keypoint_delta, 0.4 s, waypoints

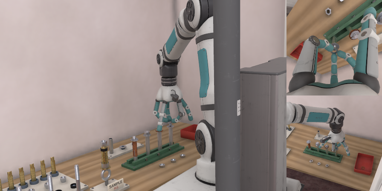R 86 402 1388, 0 100 0, -71 0 71, 16, tips 0 -16 133, 100 -32 140, 10 13 133, -10 13 133, -89 -29 145. Camera 1337, -1 20 98, 100 5 0

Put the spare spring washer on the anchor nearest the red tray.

R500506500489500510510500489t500505497i500500500m498496497r503497498l500500500
